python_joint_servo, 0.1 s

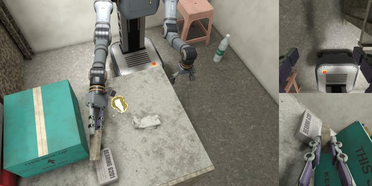R joints 73 16 35 0 -30 137, 875 -444 870, 94 -28 -21, -5 -69 72, 17. L joints 45 -16 70 -13 -115 6, 597 96 598, 0 0 -100, 0 -100 0, 106. Torso joints 378. Camera 1212 -388 1590, -52 18 -84, 32 95 1
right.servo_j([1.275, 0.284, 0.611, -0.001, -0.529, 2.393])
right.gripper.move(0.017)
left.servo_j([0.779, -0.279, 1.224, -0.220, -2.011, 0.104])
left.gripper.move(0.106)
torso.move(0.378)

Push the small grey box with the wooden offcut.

right.servo_j([1.296, 0.285, 0.542, -0.016, -0.483, 2.403])
right.gripper.move(0.000)
